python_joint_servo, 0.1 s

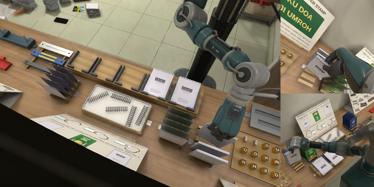R joints 49 1 -49 68 11 -77 46, 657 78 203, -3 0 -100, 100 0 -3, 1, tips 17 39 124, 21 57 126, 5 54 125, -12 52 121, -27 51 108. Torso joints 866. Base. Camera 949 -110 817, -46 -18 -87, -38 93 1
arm.servo_j([0.853, 0.014, -0.863, 1.195, 0.189, -1.342, 0.807])
arm.gripper.move(0.001)
arm.move_thumb(0.017, 0.039, 0.124)
arm.move_index(0.021, 0.057, 0.126)
arm.move_middle(0.005, 0.054, 0.125)
arm.move_ring(-0.012, 0.052, 0.121)
arm.move_little(-0.027, 0.051, 0.108)
torso.move(0.866)
base.move(0.000, 0.000, 0.000)

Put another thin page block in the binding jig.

arm.servo_j([0.828, 0.075, -0.854, 1.424, 0.219, -1.504, 0.809])
arm.gripper.move(0.000)
arm.move_thumb(0.021, 0.080, 0.098)
arm.move_index(0.019, 0.030, 0.113)
arm.move_middle(0.004, 0.044, 0.119)
arm.move_ring(-0.012, 0.046, 0.119)
arm.move_little(-0.027, 0.052, 0.109)
